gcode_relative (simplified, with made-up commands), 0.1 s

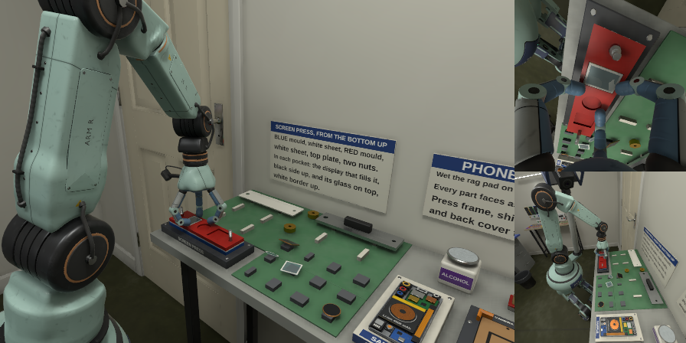R 206 222 29, -1 -9 -100, 92 38 -4, 47, tips 0 -32 132, 27 16 133, -27 16 133. Base. Camera 147 -530 422, 25 91 -33, 96 -27 0

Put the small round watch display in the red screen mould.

G91 G1 X3.3 Y-5.9 Z8.0 A0.2 B-0.1 C-0.7 S47.4
